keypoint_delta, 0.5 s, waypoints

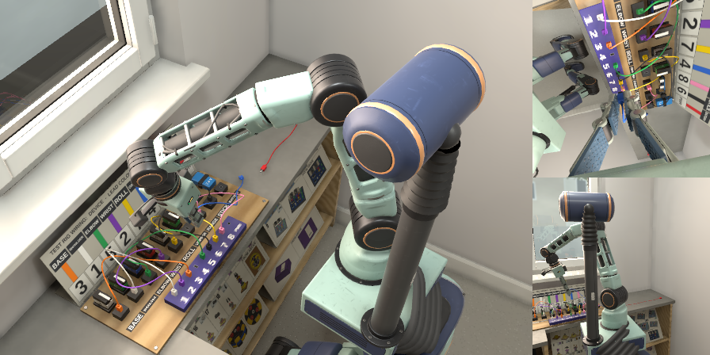R -160 992 776, 17 94 31, -87 0 49, 11. Base. Camera 1187, 0 74 67, 100 0 0

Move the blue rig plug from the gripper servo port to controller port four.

R493593480491500505509500494 B500500500
